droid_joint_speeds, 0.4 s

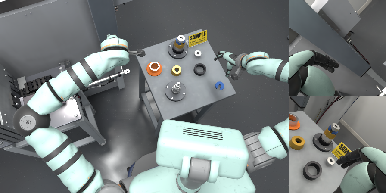R joints 5 114 -15 124 86 -31 52, 433 -373 163, -3 11 -99, 99 10 -2, 79, tips 13 -5 105, 18 85 105, 3 87 105. L joints 116 53 -76 101 107 -97 106, 548 57 356, 0 -4 -100, -100 0 0, 79, tips 13 7 104, 18 -85 105, 3 -85 105. Torso joints 198. Base. Camera 107 121 1155, 30 -12 -95, -34 -94 1

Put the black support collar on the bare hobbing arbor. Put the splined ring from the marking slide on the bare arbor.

[0.71, -1.30, -0.36, -0.75, 0.73, -0.72, -1.21, 0.00, 0.000, 0.002, 0.001, 0.000, -0.002, 0.000, 0.000, -0.002, 0.000, -0.46, 0.61, 0.07, 0.40, -0.39, 0.52, -0.30, 0.19, 0.001, -0.011, 0.001, 0.000, 0.007, 0.000, 0.000, 0.006, 0.000, -0.009, 0.000, 0.000, 0.000]
